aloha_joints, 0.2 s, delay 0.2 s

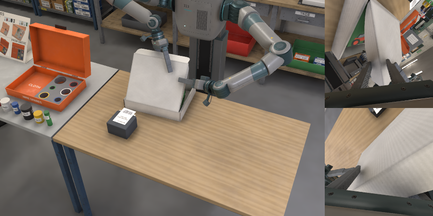R joints 119 29 -117 132 -99 45 148, 493 -16 1017, 24 37 -90, -61 -66 -43, 122. L joints 89 50 -110 96 -12 60 44, 528 109 999, -33 -90 -30, 74 -44 51, 48. Torso joints 696. Base. Camera 1958 737 2183, -66 -35 -66, -45 89 -3
[1.557, 0.872, -1.913, 1.679, -0.204, 1.040, 0.763, 0.38, 2.084, 0.505, -2.048, 2.302, -1.735, 0.793, 2.589, 0.95, 0.696, 0.000, 0.000, 0.000]

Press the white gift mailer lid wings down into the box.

[1.552, 0.874, -1.913, 1.689, -0.206, 1.031, 0.760, 0.38, 2.084, 0.503, -2.046, 2.303, -1.734, 0.794, 2.592, 0.95, 0.696, 0.000, 0.000, 0.000]
